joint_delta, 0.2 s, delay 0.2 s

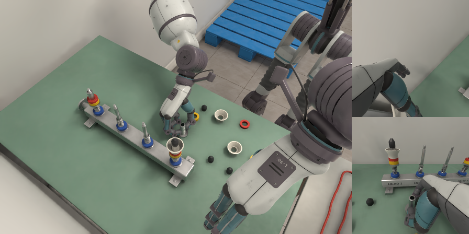R joints 75 51 -98 117 10 -48 114, 601 -70 15, 7 46 -89, 99 -13 1, 5, tips 24 38 133, 27 72 135, 9 54 83. L joints 66 43 -34 112 43 -95 39, 729 242 323, 0 0 -100, -100 0 0, 119, tips 21 13 152, 30 -130 154, 6 -130 154. Torso joints 523. Base. Camera 900 271 794, -35 -43 -83, -77 64 -2

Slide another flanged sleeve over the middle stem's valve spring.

R567533494526576506464495t501507498i501494497m500501496 L503500501502501497500500 T499 B500500500
